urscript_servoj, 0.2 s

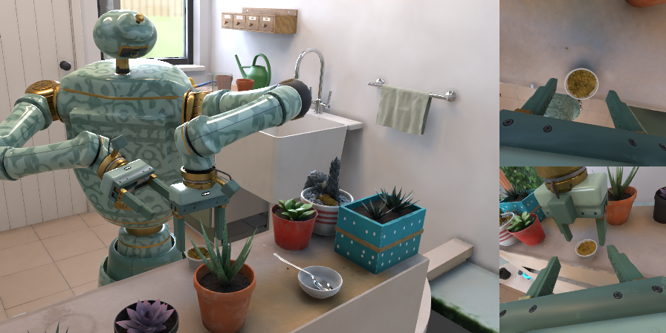R joints 85 4 -77 98 -148 50 18, 489 228 84, 31 86 -41, 94 -34 -1, 74. L joints -48 126 58 100 -105 96 55, 525 320 36, 2 2 -100, 69 -72 0, 78. Torso joints 232. Camera 1299 503 476, -94 -11 -33, -13 99 4
servoj([1.4793, 0.0616, -1.3459, 1.7127, -2.5752, 0.8680, 0.3075]) # right
rq_move(84) # right
servoj([-0.8357, 2.2067, 1.0112, 1.7452, -1.8319, 1.6713, 0.9612]) # left
rq_move(75) # left
set_torso([0.232])

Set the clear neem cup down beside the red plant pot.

servoj([-0.8914, 2.1906, 1.0297, 1.7632, -1.8590, 1.6324, 0.9372]) # left
